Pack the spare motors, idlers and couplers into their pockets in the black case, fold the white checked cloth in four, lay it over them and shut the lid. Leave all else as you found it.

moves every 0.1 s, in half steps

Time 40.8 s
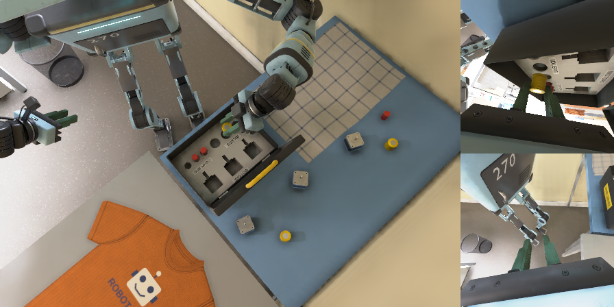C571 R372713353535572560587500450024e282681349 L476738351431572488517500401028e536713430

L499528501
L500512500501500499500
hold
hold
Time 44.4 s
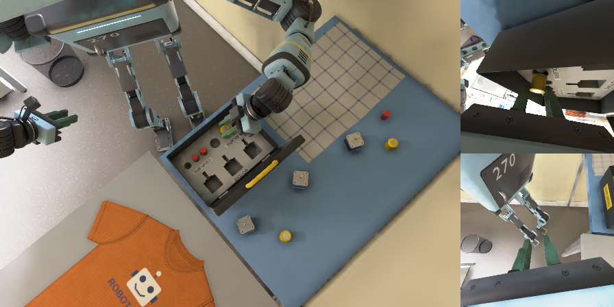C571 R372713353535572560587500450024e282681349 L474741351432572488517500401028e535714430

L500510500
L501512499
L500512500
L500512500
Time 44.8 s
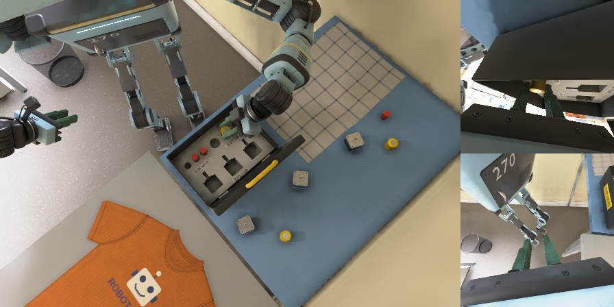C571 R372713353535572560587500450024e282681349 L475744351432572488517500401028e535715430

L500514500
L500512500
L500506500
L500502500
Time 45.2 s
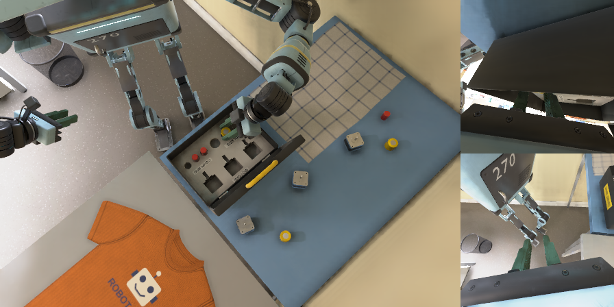C571 R372713353535572560587500450024e282681349 L474746351432572488517500401028e535715430

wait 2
L500496500
L500490500
L500480500
L500474500
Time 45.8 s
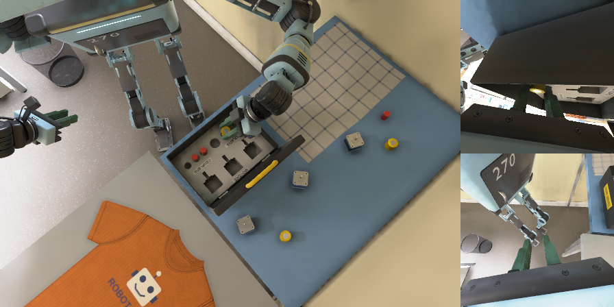C571 R372713353535572560587500450024e282681349 L474743351432572488517500401028e535715430

L500476500
L500484500
hold
hold
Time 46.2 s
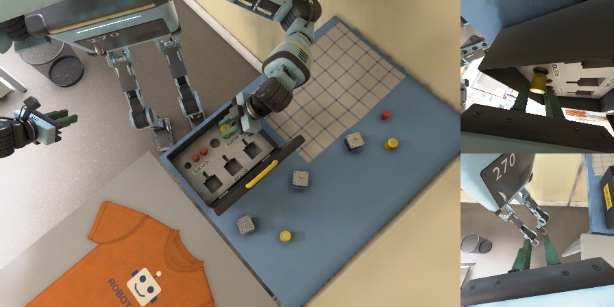C571 R372713353535572560587500450024e282681349 L474740351432572488517500401028e535714430

L500500500
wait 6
L500504500
L500508500
L500510500
L500510500
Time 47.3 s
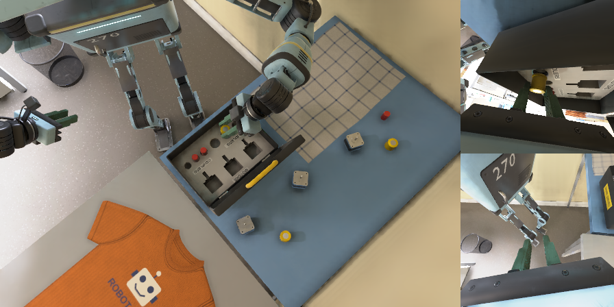C571 R372713353535572560587500450024e282681349 L474741351432572488517500401028e535714430

L500512500
L500514500
L500514500
L500512500
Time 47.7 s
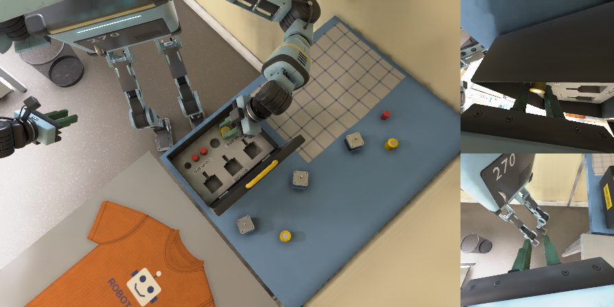C571 R372713353535572560587500450024e282681349 L474744351432572488517500401028e535715430

L500510500
L500508500
hold
hold
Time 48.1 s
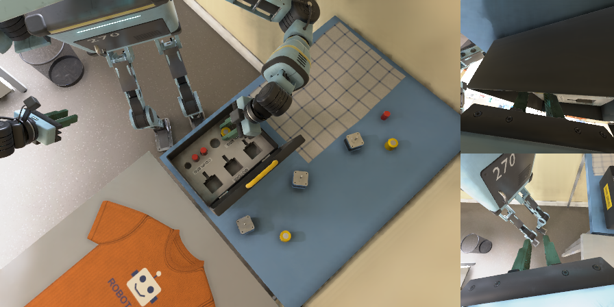C571 R372713353535572560587500450024e282681350 L474746351432572488517500401028e534716430

L500502500500500500515
L500502500500500500508
hold
hold
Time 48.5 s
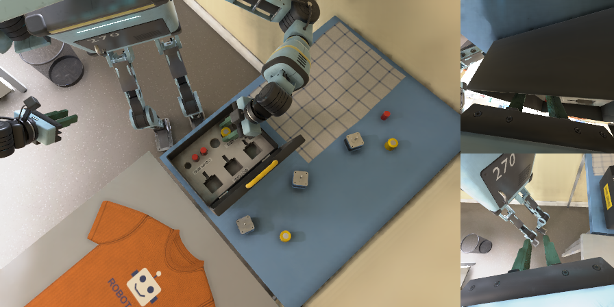C571 R372713353535572560587500450024e282681349 L474746351432572488517500401036e534716430

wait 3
L500498500
hold
L501498499
hold
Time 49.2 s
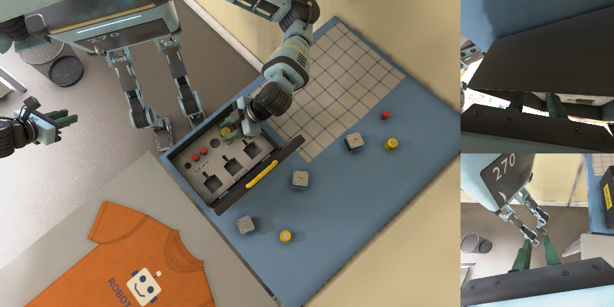C571 R372713353535572560587500450024e282681349 L475746351432572488517500401036e534716430

hold
hold
L503472500
L514444497499498499500
L546442492494496497500
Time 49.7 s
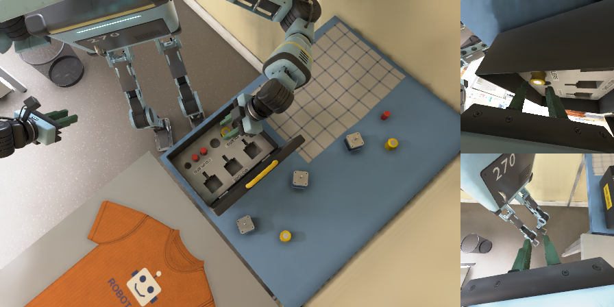C571 R372713353535572560587500450024e282681350 L476740350432572488518500402036e535713430

L579454486491494495500
L597464487493494490500
L603474493495496487509e516462515
L605490500499498480500e515464514
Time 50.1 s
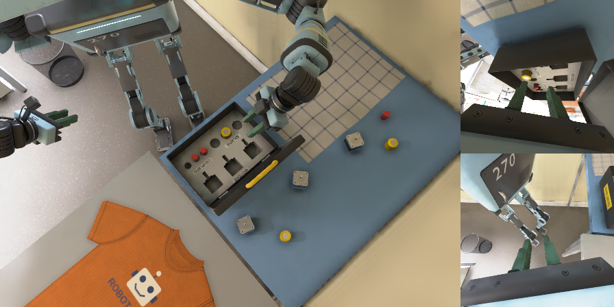C571 R372713353535572560587500450024e282680350 L496731348438576481521493402045e539706433

L609502507502498474500
L611512514508498471500
L612514515509498470500
L611516517509500467500
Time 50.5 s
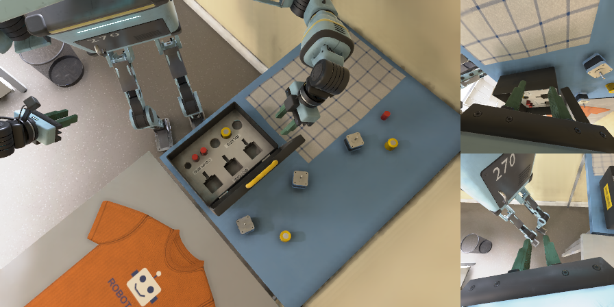C571 R372713353535572560587500450024e282681349 L517733350452586483521493402045e541700435

L612518518509500467500
L614518519509500467500
L614516519510500466500
L614516517510500466500
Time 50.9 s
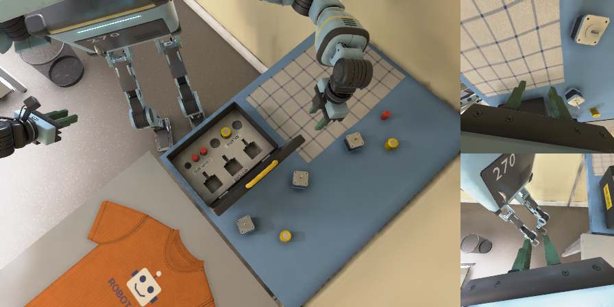C571 R372713353535572560587500450024e282681349 L546736355477597491519495402045e541697434

L612516515509498467500
L614514517509498467500
L614514519509500467500
L614514517509500467500
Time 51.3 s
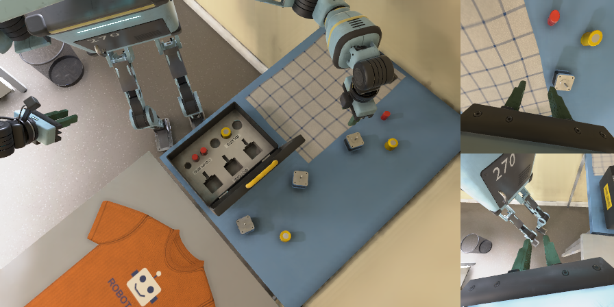C571 R372713353535572560587500450024e282681349 L571739359501600497519497402045e541696431

L614514517510500466500
L614512517509500464500
L607512515509500467500e495492476
L575510511506500476500
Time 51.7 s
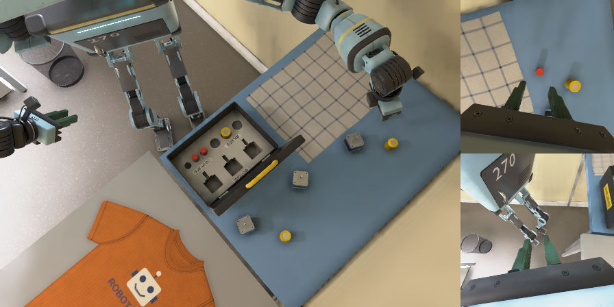C571 R372713353535572560587500450024e282681349 L595742363524597505519500402045e540695425

L541506503502500486500
L517504500
L504502498500502497500
hold
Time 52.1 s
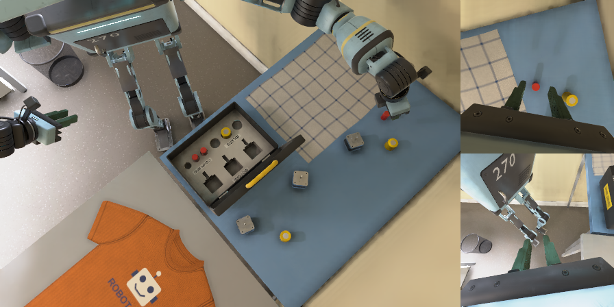C571 R372713353535572560587500450024e282681349 L601743364530595506518500402045e540695424

hold
L499516499
L497530500
L497538500
